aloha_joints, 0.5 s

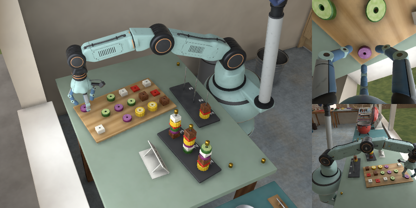R joints 8 52 37 2 81 -38, 648 -95 51, -2 0 -100, 87 50 -1, 64, tips 0 -40 147, 34 20 147, -35 20 146. Torso joints 191. Base. Camera 834 995 1054, -32 -65 -69, -90 43 2
[0.144, 0.907, 0.654, 0.027, 1.416, -0.667, 0.45, 0.000, -0.040, 0.147, 0.034, 0.020, 0.147, -0.035, 0.020, 0.146, 0.191, 0.000, 0.000, 0.000]

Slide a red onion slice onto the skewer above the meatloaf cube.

[0.148, 0.976, 0.522, 0.026, 1.472, -0.669, 0.45, 0.000, -0.040, 0.147, 0.034, 0.020, 0.147, -0.035, 0.020, 0.147, 0.191, 0.000, 0.000, 0.000]
